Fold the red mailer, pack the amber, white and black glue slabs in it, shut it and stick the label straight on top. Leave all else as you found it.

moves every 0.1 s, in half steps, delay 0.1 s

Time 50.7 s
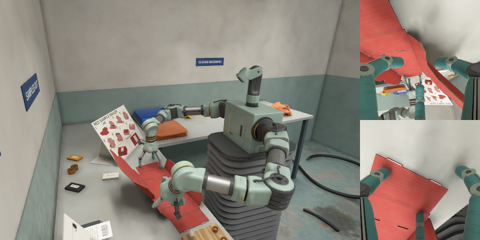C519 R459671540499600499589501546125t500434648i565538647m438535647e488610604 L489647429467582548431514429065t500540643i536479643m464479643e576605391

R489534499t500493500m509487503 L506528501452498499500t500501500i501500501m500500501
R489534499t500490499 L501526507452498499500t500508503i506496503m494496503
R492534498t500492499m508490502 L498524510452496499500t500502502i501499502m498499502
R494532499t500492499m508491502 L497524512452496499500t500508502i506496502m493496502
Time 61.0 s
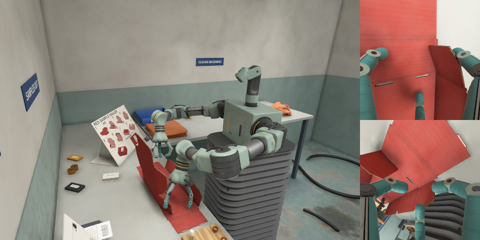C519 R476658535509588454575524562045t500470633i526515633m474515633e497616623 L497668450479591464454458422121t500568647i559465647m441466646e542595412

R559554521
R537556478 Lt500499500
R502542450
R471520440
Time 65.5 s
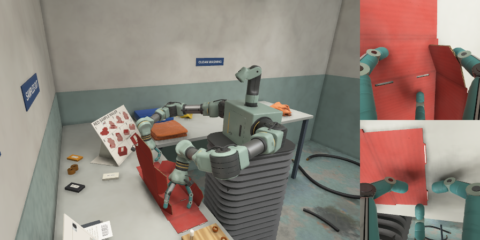C519 R459673543517598491513507599045t500470633i526515633m473515633e488607607 L497668451479591464454458422121t500569646i560467647m441466647e542595413

R509506486
R511504481 Lt500498501
R511504481i501500501 Li496487499m495494499
Ri502500501
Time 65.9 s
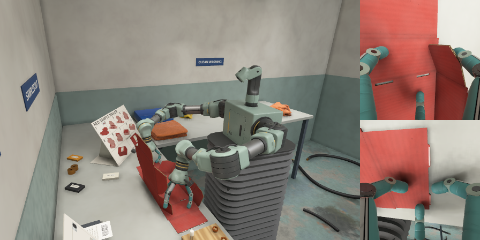C519 R460674542516598491512507599045t500470633i525515632m473515633e488608605 L497668451479591464454458421121t500569646i561467647m442467647e542595413

R506502492i502500502 Lt500497501
Ri502499502
Li495486500m494493499
Ri501498502 Lt500496501
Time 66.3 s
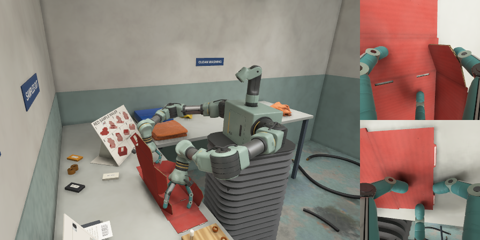C519 R460674540516598491513507599046t500470633i527517632m473515633e488608605 L497668451479591464454458422121t500570647i561467646m442467647e542595413

Ri501497502 Li494486500m493492499
R504502495
R505498494 Li494485499
R507496490i501496502 Lt500497500
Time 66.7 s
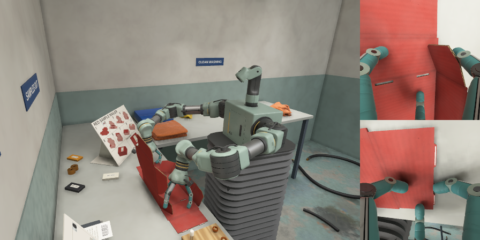C519 R460674540516598491513507599046t500470633i527517632m473515633e488608605 L497668451479591464454458422120t500569647i561467647m442467647e542595413

R505492489 Lm492491498
R505486489i500495501 Li493485499
R506478487i499493500
R507468486i498492498e498492495 Li492484499m491491498
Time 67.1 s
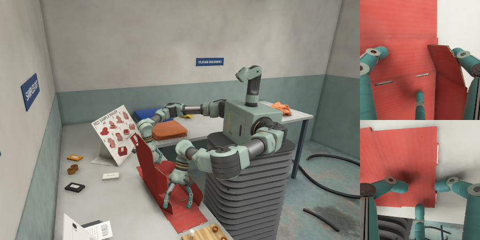C519 R461673540516598491513507599048t500470633i530519636m473515633e488607604 L497668451479591464454459422120t500568647i561467646m442467647e542595413

R509458482i496491497
R510454478i495490496 Lm491490498
R514452471i493488495 Lt500499500
R516460472i492487494 Li491484499m490490497
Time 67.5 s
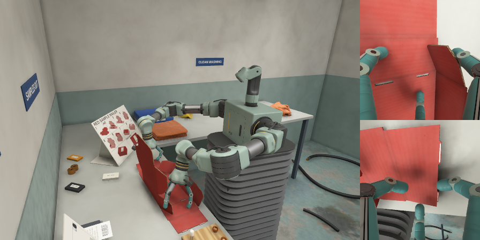C519 R462667538516598491513507599051t500470633i532521636m473515633e487605604 L497668451479591464454458422120t500567647i561466646m442467647e542595413

Ri490485493
Lt500499500
Ri490484494 Lm490489497
R508502488i490485495 Li491484499
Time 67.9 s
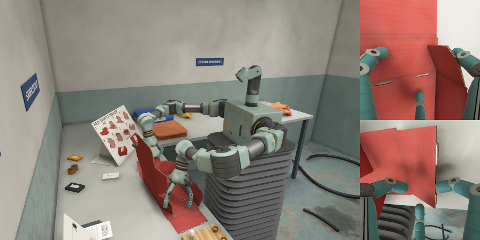C519 R462663536515598491514507599048t500470633i529519632m473515633e487602603 L497668451479591464454459422120t500568647i560466646m442467647e542595413

Ri491485496 Lt500500501m489489497
Ri492486497 Lt500500501i491485500m490489497
R508508493497496496500i493488499
R502514510494492495500i495490501 Lt500499500i491488500
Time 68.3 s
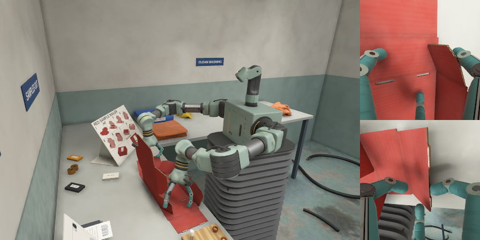C519 R462662536515598491514507599042t500470633i523512627m473515633e487602603 L497668451479591464454459421124t500569647i560463646m438465647e542595413

R496522527487486494500i498493504 L503526499i492491500
R497530539486482493500i501496505 Lt500496500i494503501m504500501
R504532544483480494500i503497506 Lt500492501i490508502m511506502
R517530544482478496500i503498504 Lt500488501i485511502m518509503
